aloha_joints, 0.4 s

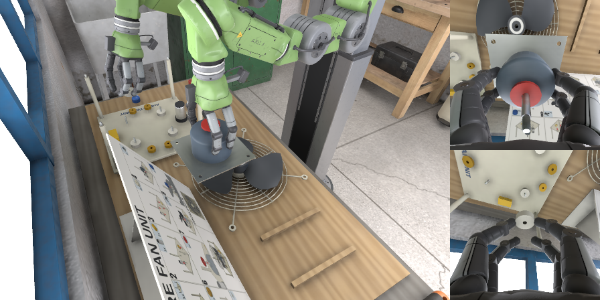R joints -17 36 45 32 141 115 53, 708 -16 222, 32 8 -95, -26 97 0, 28, tips 18 -22 147, 18 22 146, -18 18 146, -18 -17 146. L joints 8 20 64 35 105 165 6, 596 271 221, 0 0 -100, 1 100 0, 78, tips 18 48 147, 18 -46 147, -18 -46 147, -18 49 147. Torso joints 736. Base. Camera 823 693 630, -38 -61 -69, -85 53 1
[0.148, 0.353, 1.111, 0.602, 1.837, 2.873, 0.103, 0.62, 0.018, 0.048, 0.147, 0.018, -0.046, 0.147, -0.018, -0.046, 0.147, -0.018, 0.049, 0.147, -0.294, 0.632, 0.782, 0.563, 2.458, 2.011, 0.932, 0.22, 0.018, -0.022, 0.147, 0.018, 0.022, 0.146, -0.018, 0.018, 0.146, -0.018, -0.017, 0.146, 0.736, 0.000, 0.000, 0.000]

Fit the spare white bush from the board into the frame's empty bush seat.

[0.156, 0.361, 1.114, 0.593, 1.839, 2.875, 0.096, 0.50, 0.017, 0.019, 0.143, 0.022, 0.001, 0.133, -0.014, 0.001, 0.134, -0.014, -0.001, 0.133, -0.302, 0.641, 0.774, 0.558, 2.454, 2.006, 0.940, 0.11, 0.018, -0.019, 0.146, 0.018, 0.020, 0.146, -0.018, 0.019, 0.146, -0.018, -0.018, 0.146, 0.736, -0.005, -0.026, -0.062]
